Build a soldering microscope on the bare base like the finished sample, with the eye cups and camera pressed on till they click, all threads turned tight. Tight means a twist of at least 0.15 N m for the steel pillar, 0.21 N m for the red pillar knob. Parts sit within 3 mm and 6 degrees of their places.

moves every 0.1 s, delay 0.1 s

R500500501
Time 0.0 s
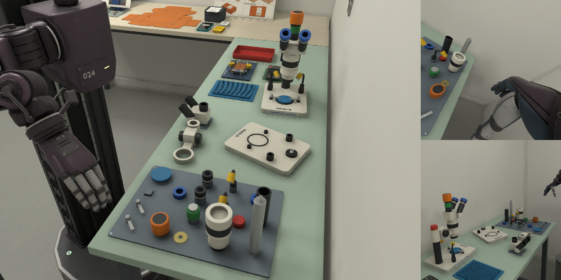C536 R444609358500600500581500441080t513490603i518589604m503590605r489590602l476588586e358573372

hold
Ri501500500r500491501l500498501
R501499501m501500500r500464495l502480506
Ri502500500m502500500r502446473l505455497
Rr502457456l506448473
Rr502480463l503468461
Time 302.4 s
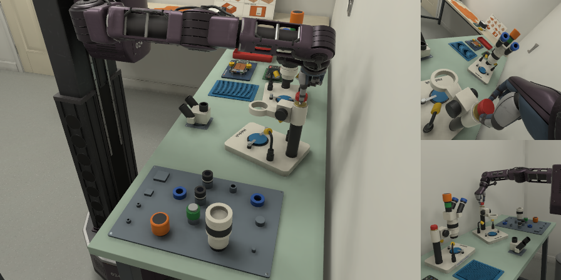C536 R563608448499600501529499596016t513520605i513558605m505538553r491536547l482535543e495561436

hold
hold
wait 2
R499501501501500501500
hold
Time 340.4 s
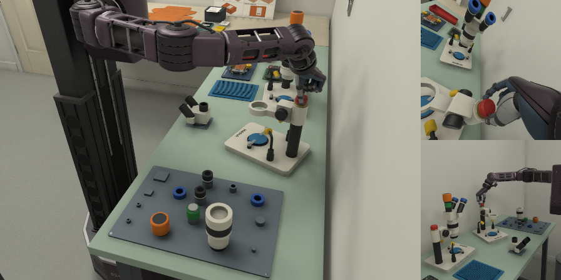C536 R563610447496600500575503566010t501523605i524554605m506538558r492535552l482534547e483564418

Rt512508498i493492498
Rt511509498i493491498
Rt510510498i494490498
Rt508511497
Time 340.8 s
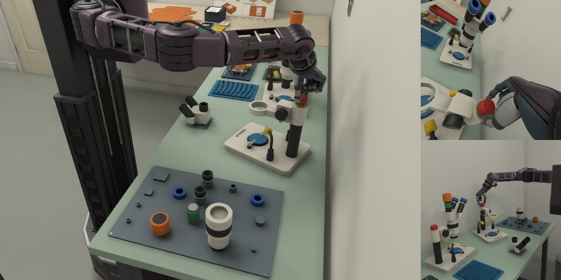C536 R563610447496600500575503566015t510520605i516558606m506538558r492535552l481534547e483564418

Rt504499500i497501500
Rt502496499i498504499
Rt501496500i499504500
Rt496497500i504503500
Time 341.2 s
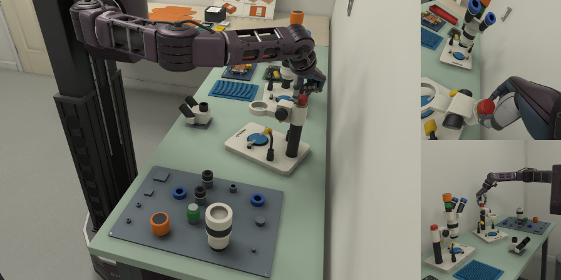C536 R563610447496600500575503566019t514518604i512561606m506538558r492535552l481534547e483564418

R500500501t489500500i511499500
Rt484505500i515495500
Rt486507500i514493500
Rt493508500i506492500
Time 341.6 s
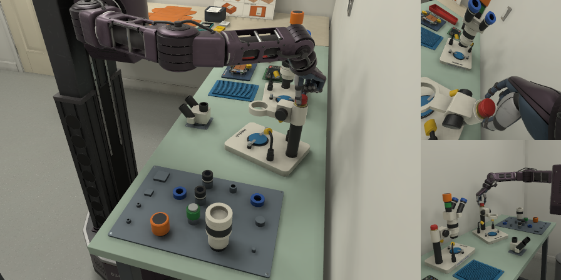C536 R563610447496600500575503566018t501518605i525560606m506538558r492535552l481534547e483564418

Rt502510499i498491498
Rt508512499i494489497
Rt509508500i494491498
Rt509507500
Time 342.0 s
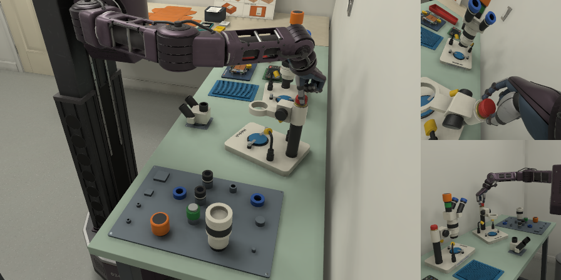C536 R563611447496600500575503566008t499525605i527553605m506538558r492535552l481534547e483564418

Rt509507499i494492498
Rt510507499i493492497
Rt511507498i492493497
Rt512508498i493492497
R499499501t512509497i493491497
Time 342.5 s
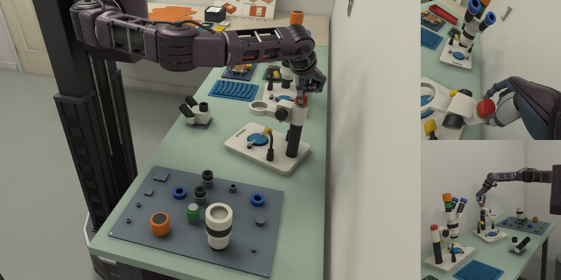C536 R563610447496600500575503566012t503522605i522556606m506538558r492535552l481534547e483564418

Rt511510497i494490497
Rt509511497
Rt505500500i497500500
Rt502498500i498502500
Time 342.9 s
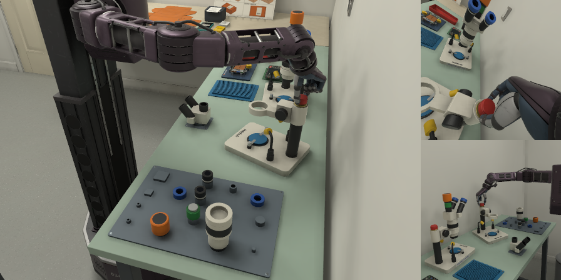C536 R563611447496600500575503566016t512519605i514558606m506538558r492535552l481534547e483564418

Rt502496500i499504500
Rt499497500i502503500
Rt492499500i508501500
Rt485503500i513497500
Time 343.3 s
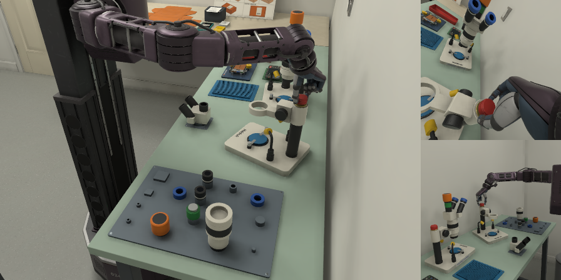C536 R563610447496600500575503566021t514516605i513562606m506538558r492535552l481534547e483564418

Rt484507500i515494500
Rt490508499i509493499
Rt499510499i501491499
Rt506511499i495489498
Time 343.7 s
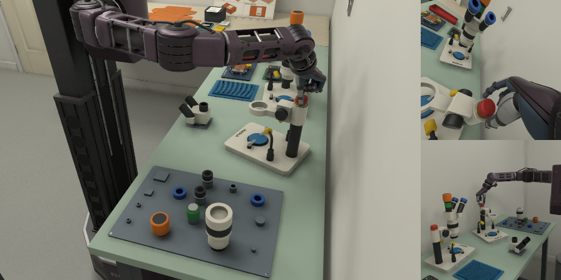C536 R563610447496600500575503566014t497521605i529557606m506538558r492535552l481534547e483564418

Rt508511499i494489498
Rt509507500i495492498
Rt509506500i494492498
Rt510506499i494493497
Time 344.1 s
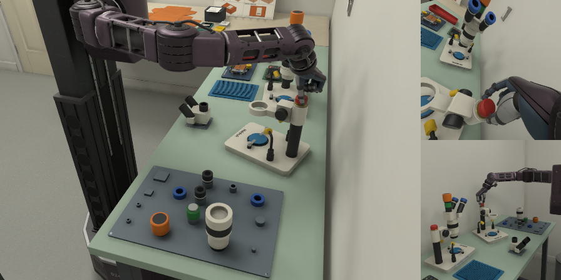C536 R563610447496600500575503566007t499526604i527553606m506538558r492535552l481534547e483564418

Rt511506498i493493497
Rt512507498i493493497
Rt512508498i493492497
Rt511509498i493491498
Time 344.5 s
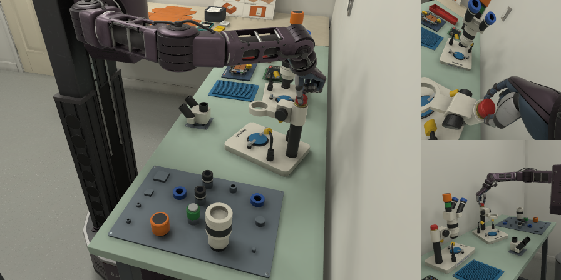C536 R563610447496600500575503566013t504522604i521556606m506538558r492535552l481534547e483564418

Rt510510497i494490497
hold
Rt504499500i498501500
Rt502496500i499504500
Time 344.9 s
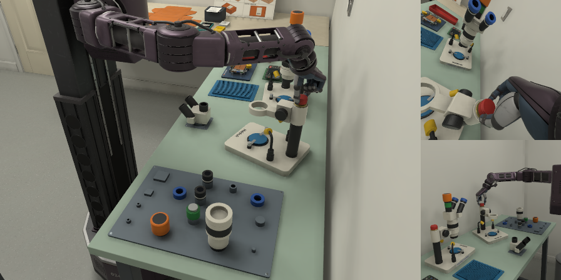C536 R563610447496600500575503566016t513519605i512558605m506538558r492535552l481534547e483564418

Rt500496500i500504500
Rt495498500i506502500
Rt488501500i512499500
Rt484505500i515495500
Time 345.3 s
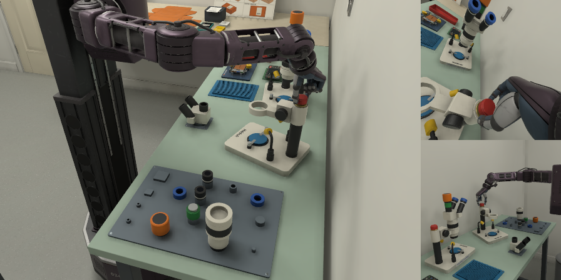C536 R563610447496600500575503566022t513516605i513562606m506538558r492535552l481534547e483564418

Rt487508500i512493500
Rt495509499i505492499
Rt504511499i498490498
Rt508511499i494489498
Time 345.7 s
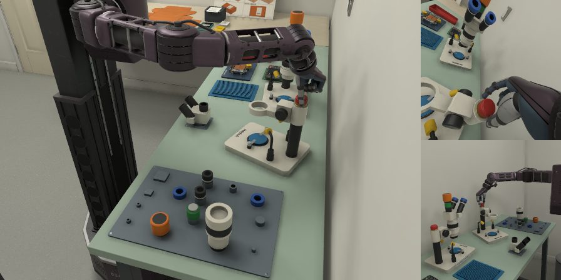C536 R563610447496600500575503566012t497522605i529556606m506538558r492535552l481534547e483564418

Rt509507500i494492498
Rt509506500
Ri494493498
Rt510506499i493493498
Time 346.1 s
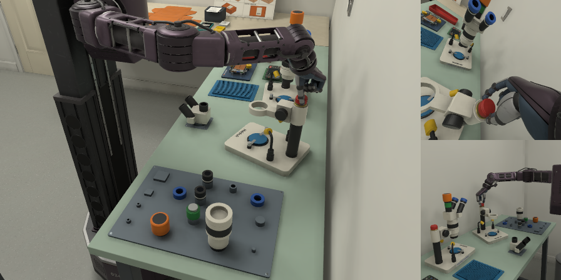C536 R563610447496600500575503566008t500525605i526553605m506538558r492535552l481534547e483564418

Rt511507498i493493497
Rt512508498i493493497
Rt511509497i493492497
Rt511510497i494491497
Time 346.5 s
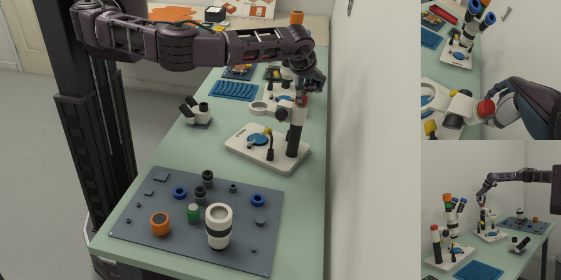C536 R563610447496600500575503566013t505521605i520557606m506538558r492535552l481534547e483564418

Ri496490498
Rt505500500i497500500
Rt502497500i498503500
Rt501496500i498504500
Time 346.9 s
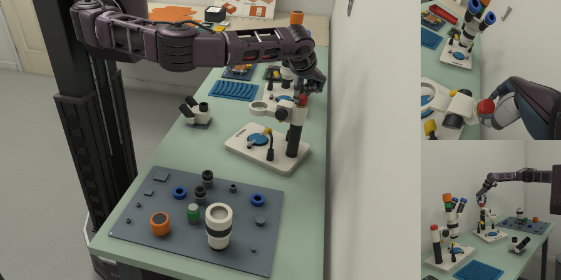C536 R563611447496600500575503566016t513519605i513559606m506538558r492535552l481534547e483564418

Rt497497500i503503500
Rt490499500i509500500
Rt485503500i515496500
Rt485507500i514494500
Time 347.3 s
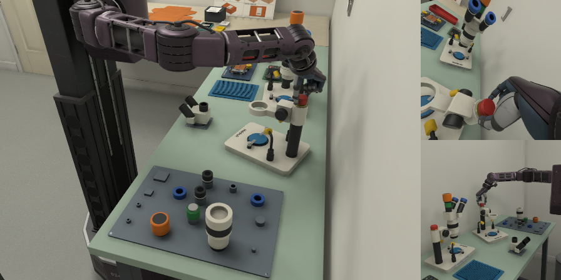C536 R563610447496600500575503566022t511516605i516562606m506538558r492535552l481534547e483564418

Rt492508500i508493500
Rt501510500i500491499
Rt507512499i495489498
Rt508511498i494489497
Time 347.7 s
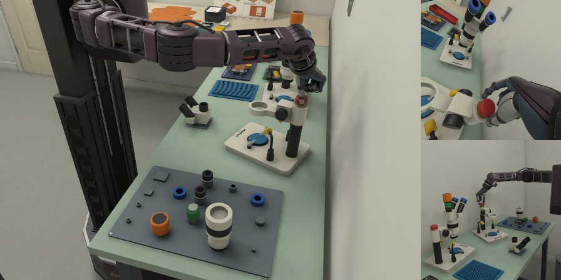C536 R563610447496600500575503566010t498523605i528554606m506538558r492535552l481534547e483564418

Rt509507499i495492498
Ri494493497
Rt510506499i493493497
Rt511507498i492493497
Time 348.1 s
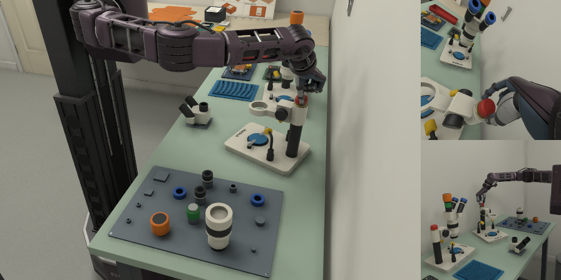C536 R563610447496600500575503566009t500524605i526553606m506538558r492535552l481534547e483564418

Rt512508498i493493497
Rt512509498i493492498
R499499501t511510498i494491498
Rt509511497i494490497
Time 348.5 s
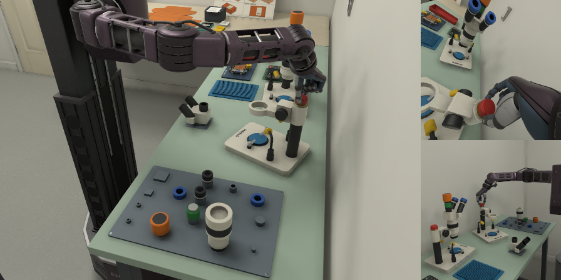C536 R563611447496600500575503566014t507520605i519557605m506538558r492535552l481534547e483564418

Rt507511497i497489497
Rt503498500i498502500
Rt501495499i499504500
Rt499496500i501504500
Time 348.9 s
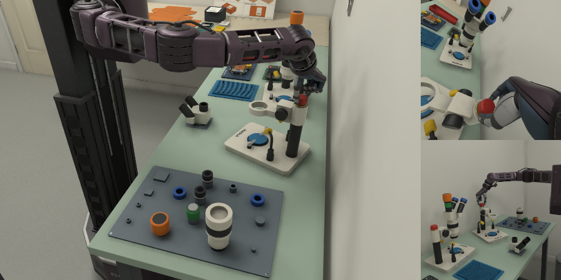C536 R563611447496600500575503566016t514519605i512559605m506538558r492535552l481534547e483564418

Rt493498500i507502500
Rt486502500i513498500
Rt484506500i515494500
Rt489508500i511493500
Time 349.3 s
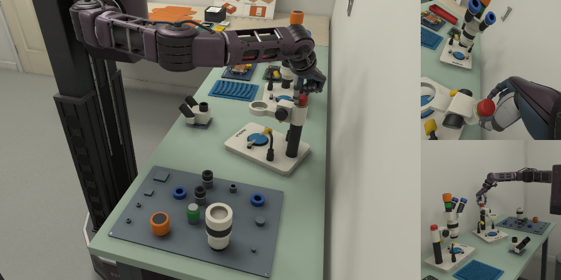C536 R563610447496600500575503566021t508516605i519562606m506538558r492535552l481534547e483564418

Rt497509499i503492499
Rt504511499i496490498
Rt508511499i494489498
Rt509507500i494491498
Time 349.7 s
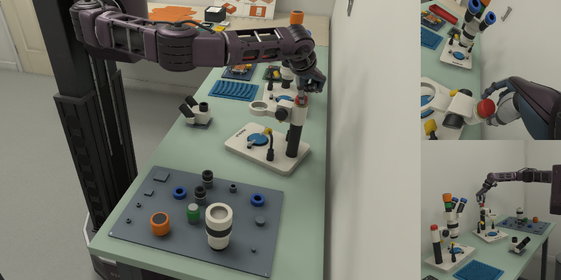C536 R563610447496600500575503566008t498525604i528554605m506538558r492535552l481534547e483564418

Ri494492498
Rt509506499
Rt510507498i493493497
R499500501t512507498i493493497
